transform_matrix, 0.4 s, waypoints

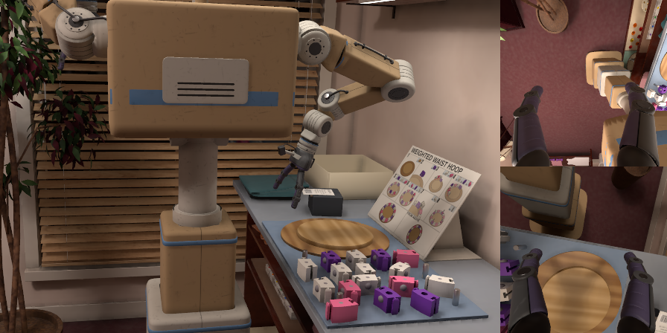R 192 -290 927, 6 36 -93, 99 12 11, 126, tips 0 -74 146, 0 74 147. L 297 280 1289, 0 0 -100, 0 -100 0, 126, tips 0 75 146, 0 -74 147. Base. Camera -1326 162 1390, 95 -21 -23, -21 -98 4
right matrix: -0.149 0.987 0.063 0.192 0.927 0.118 0.356 -0.290 0.344 0.112 -0.932 0.927; gripper: 0.126; thumb: 0.000 -0.074 0.146; index: 0.000 0.074 0.147
left matrix: 1.000 0.001 -0.003 0.297 0.001 -1.000 -0.001 0.280 -0.003 0.001 -1.000 1.289; gripper: 0.126; thumb: 0.000 0.075 0.146; index: 0.000 -0.074 0.147
base: 0.000 0.000 0.000

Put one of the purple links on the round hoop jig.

right matrix: 0.035 0.999 0.001 0.094 0.999 -0.035 0.004 -0.408 0.004 0.001 -1.000 0.937
left matrix: 1.000 0.001 -0.002 0.297 0.001 -1.000 -0.001 0.280 -0.002 0.001 -1.000 1.288
base: 0.000 0.000 0.001
